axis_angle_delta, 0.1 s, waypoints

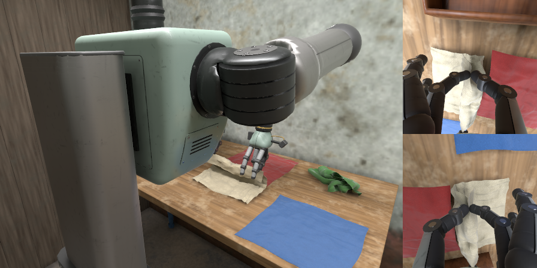R 496 -24 88, -13 0 -99, -99 -1 13, 0, tips 0 -10 143, 23 78 145, 0 6 144, -23 78 145. L 500 205 90, -12 1 -99, 99 1 -12, 0, tips 0 11 143, 23 -77 145, 0 -6 144, -23 -77 145. Base. Camera -287 -435 520, 71 63 -32, 66 -75 -2

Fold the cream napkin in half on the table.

right position: -1.9 0.0 -1.0; rotation: -0.01 1.00 0.00 5.1; thumb: 0.0 1.6 -0.8; index: 0.0 0.1 0.0; middle: 0.0 -2.4 -1.4; ring: 0.0 0.1 0.0
left position: -1.8 -0.1 -1.0; rotation: -0.02 1.00 0.02 2.0; thumb: 0.0 -1.5 -0.8; index: 0.0 0.0 0.0; middle: 0.0 2.3 -1.3; ring: 0.0 0.0 0.0
base: 0.0 0.0 0.0
